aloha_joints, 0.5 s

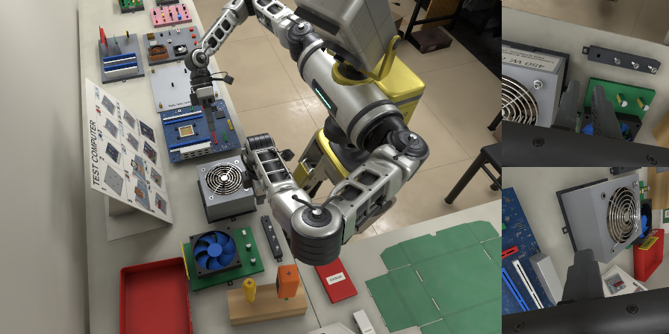R joints 73 85 -90 120 -57 52 -158, 345 -224 145, 7 70 -71, 8 70 71, 0. L joints 101 26 -108 125 91 -73 91, 306 60 131, 0 0 -100, 11 99 0, 16. Torso joints 421. Base. Camera 532 565 996, -23 -56 -80, -92 38 -1
[1.765, 0.456, -1.891, 2.184, 1.582, -1.283, 1.589, 0.14, 1.282, 1.492, -1.566, 2.099, -1.000, 0.900, -2.751, 0.00, 0.421, 0.000, 0.000, 0.000]

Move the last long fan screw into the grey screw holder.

[1.697, 0.234, -1.891, 1.995, 1.567, -1.256, 1.632, 0.14, 1.283, 1.493, -1.565, 2.100, -1.000, 0.900, -2.749, 0.00, 0.421, 0.000, 0.000, 0.000]
